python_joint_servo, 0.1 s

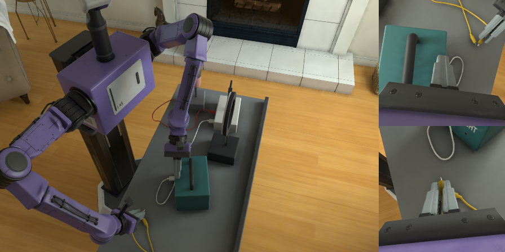R joints 145 63 -11 112 2 -48 65, 374 -308 52, 2 69 -73, 100 3 6, 11. L joints 127 -1 47 111 49 16 81, 435 -132 141, 30 -57 -77, -88 -47 0, 0. Torso joints 743. Base. Camera 827 -626 1140, -36 55 -75, 85 53 -2
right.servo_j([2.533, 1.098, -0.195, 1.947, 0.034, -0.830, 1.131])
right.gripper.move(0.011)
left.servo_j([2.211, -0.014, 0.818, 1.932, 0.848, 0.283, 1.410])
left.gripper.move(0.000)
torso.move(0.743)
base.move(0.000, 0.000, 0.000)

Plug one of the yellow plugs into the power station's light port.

right.servo_j([2.539, 1.109, -0.190, 2.054, 0.048, -0.575, 1.150])
right.gripper.move(0.000)
left.servo_j([2.172, -0.009, 0.821, 1.921, 0.809, 0.307, 1.410])
